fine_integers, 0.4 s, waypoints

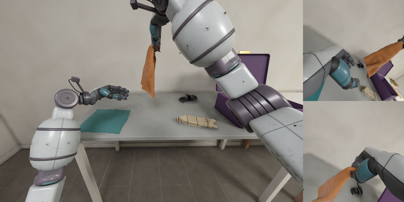R 904 -21 1236, 44 1 -90, 90 0 44, 0, tips 23 53 151, 30 71 155, 6 68 152. L 842 148 1001, 7 -97 -22, -100 -7 -2, 52, tips 21 -22 153, 30 -94 155, 6 -94 155. Base. Head 0 24. Camera 285 0 1214, 91 0 -41, 0 -100 0
90357,-2121,123572,19731,19721,4593,0,2253,5252,15103,3037,7149,15452,627,6784,15187,84203,14788,100141,14211,-13511,11558,5207,2121,-2171,15309,2978,-9444,15486,552,-9391,15477,0,0,0,0,4204

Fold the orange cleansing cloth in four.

90416,-2079,125265,19579,19578,4797,0,2425,7130,14307,2875,5494,14815,652,6489,15048,85098,11392,100398,12250,-11282,13200,5187,2132,-2137,15313,2980,-9437,15489,549,-9384,15481,-2,2,2,-5,4210
